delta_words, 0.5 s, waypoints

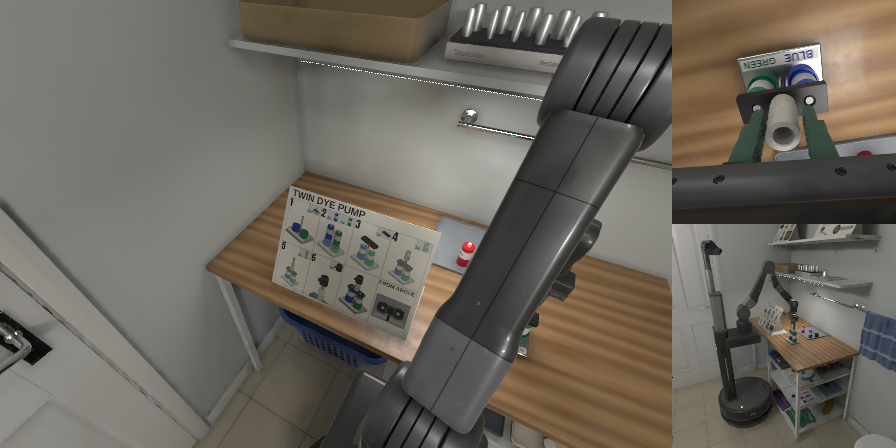R 435 633 414, 0 100 0, -84 0 54, 35. Base. Head 29 43. Camera 781, 0 68 73, 100 0 0

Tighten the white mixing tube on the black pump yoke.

R near 1 ccw 65 B500500500
